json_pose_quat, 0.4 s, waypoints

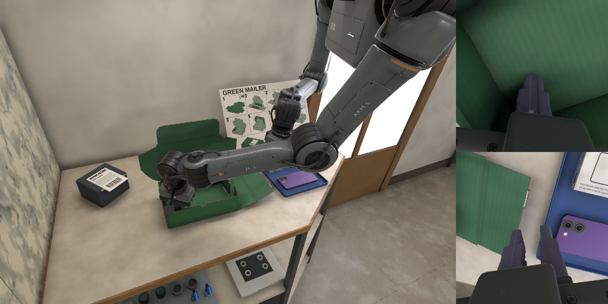R 218 -16 899, 13 1 -99, -68 -72 -10, 20. L 526 146 817, 2 -15 -99, -97 23 -6, 0. Base. Camera 379 740 1449, 0 -83 -56, -100 -1 3
{"right": {"position": [0.218, -0.016, 0.899], "rotation": [0.028, -0.927, 0.370, -0.060], "gripper": 0.020}, "left": {"position": [0.526, 0.146, 0.817], "rotation": [0.038, 0.617, -0.783, 0.068], "gripper": 0.000}, "base": [0.000, 0.000, 0.000]}

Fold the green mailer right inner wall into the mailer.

{"right": {"position": [0.214, -0.019, 0.854], "rotation": [0.027, -0.864, 0.500, -0.057]}, "left": {"position": [0.525, 0.145, 0.809], "rotation": [0.037, 0.621, -0.780, 0.070]}}
